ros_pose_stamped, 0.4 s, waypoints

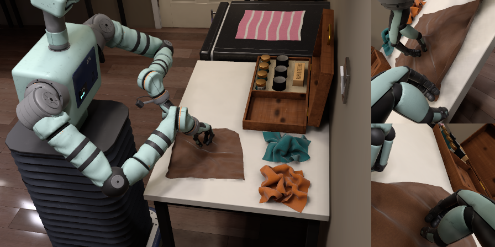R 470 27 12, 0 1 -100, 65 76 1, 9, tips 13 29 103, 17 50 105, 3 51 105. L 340 92 17, -14 4 -99, -95 26 14, 22, tips 13 -22 104, 17 -58 106, 3 -56 105. Base. Camera 770 -1158 1087, -22 75 -62, 97 21 -10
right_pose: {position: {x: 0.4697, y: 0.0268, z: 0.0119}, orientation: {x: -0.344, y: -0.939, z: -0.004, w: 0.001}}
right_gripper: {position: 0.0088}
right_thumb: {thumb_x: 0.0128, thumb_y: 0.0287, thumb_z: 0.1035}
right_index: {index_x: 0.0174, index_y: 0.0495, index_z: 0.1048}
right_middle: {middle_x: 0.0031, middle_y: 0.0507, middle_z: 0.1047}
left_pose: {position: {x: 0.3397, y: 0.0923, z: 0.0172}, orientation: {x: 0.604, y: -0.794, z: -0.056, w: 0.044}}
left_gripper: {position: 0.0223}
left_thumb: {thumb_x: 0.0130, thumb_y: -0.0223, thumb_z: 0.1043}
left_index: {index_x: 0.0171, index_y: -0.0584, index_z: 0.1063}
left_middle: {middle_x: 0.0033, middle_y: -0.0559, middle_z: 0.1051}
base: {forward: 0.0000, left: 0.0000, turn_left: 0.000}

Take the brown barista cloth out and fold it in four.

right_pose: {position: {x: 0.4696, y: 0.0252, z: 0.0050}, orientation: {x: -0.344, y: -0.939, z: 0.000, w: 0.002}}
right_gripper: {position: 0.0000}
right_thumb: {thumb_x: 0.0138, thumb_y: 0.0367, thumb_z: 0.1015}
right_index: {index_x: 0.0176, index_y: 0.0436, index_z: 0.1030}
right_middle: {middle_x: 0.0032, middle_y: 0.0476, middle_z: 0.1041}
left_pose: {position: {x: 0.3289, y: 0.0984, z: 0.0157}, orientation: {x: 0.604, y: -0.793, z: -0.059, w: 0.046}}
left_gripper: {position: 0.0207}
left_thumb: {thumb_x: 0.0129, thumb_y: -0.0223, thumb_z: 0.1043}
left_index: {index_x: 0.0181, index_y: -0.0556, index_z: 0.1053}
left_middle: {middle_x: 0.0029, middle_y: -0.0564, middle_z: 0.1054}
base: {forward: -0.0001, left: -0.0002, turn_left: 0.000}
